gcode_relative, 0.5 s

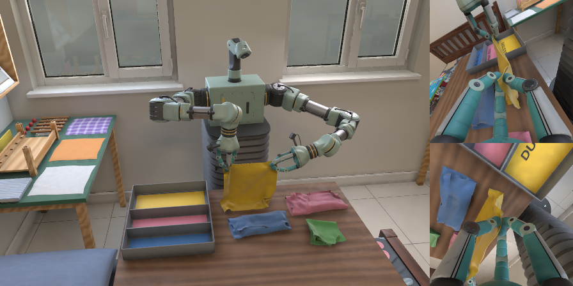R 477 -117 191, 0 -5 -100, -100 1 0, 0, tips 0 -9 147, 5 4 148, -5 4 148. L 482 81 181, -1 -95 -31, -100 -2 9, 0, tips 0 9 148, 8 -2 149, -1 -5 147. Base. Camera 1727 -330 973, -88 12 -47, 14 99 -2

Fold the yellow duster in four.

T1 G91 G1 X-31.5 Y0.6 Z-31.5 A0.0 B0.0 C0.0 S35.1
T2 G91 G1 X-31.4 Y0.0 Z-31.0 A0.0 B0.0 C0.0 S9.3
